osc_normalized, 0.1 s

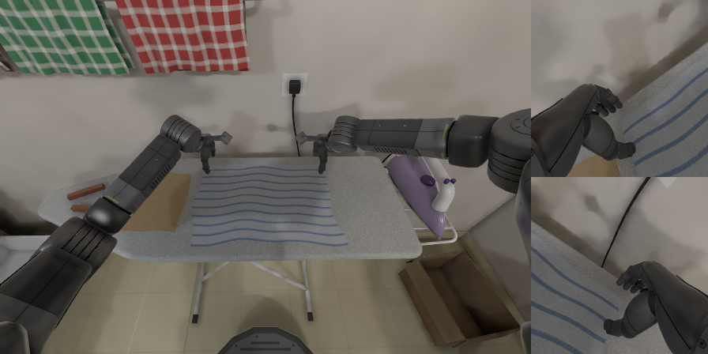R 616 -175 931, 0 0 -100, 100 0 0, 62, tips 15 9 124, 21 86 125, 4 85 125, -12 86 122, -28 88 109. L 617 184 931, 0 1 -100, -100 1 0, 62, tips 15 -8 125, 21 -86 126, 4 -86 125, -12 -86 122, -27 -88 109. Base. Head 0 49. Camera 72 0 1479, 66 0 -75, 0 -100 0

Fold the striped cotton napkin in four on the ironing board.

[0.000, -0.002, -0.007, 0.000, 0.000, 0.000, -0.29, 0.000, 0.000, 0.000, 0.000, 0.000, 0.000, 0.000, 0.000, 0.000, 0.000, 0.000, 0.000, 0.000, 0.000, 0.000, 0.000, 0.001, -0.007, 0.000, 0.000, 0.000, -0.31, 0.000, 0.000, 0.000, 0.000, 0.000, 0.000, 0.000, 0.000, 0.000, 0.000, 0.000, 0.000, 0.000, 0.000, 0.000, 0.000, 0.000, 0.000, 0.000, 0.000]
